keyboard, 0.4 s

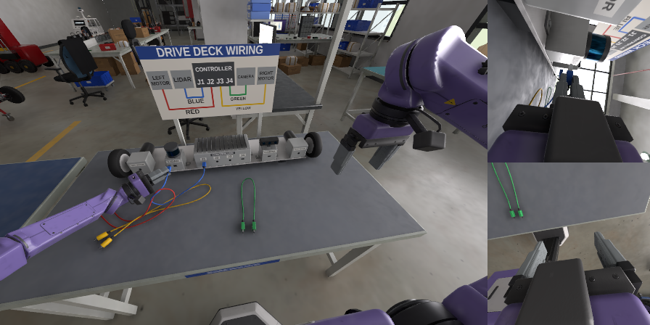R 271 270 280, 0 100 0, 99 0 16, 94. L -330 498 475, 71 0 71, 1 -100 0, 11. Base. Camera 1378, 0 68 73, 100 0 0

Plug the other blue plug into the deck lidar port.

L> d9 f11 w8 x11
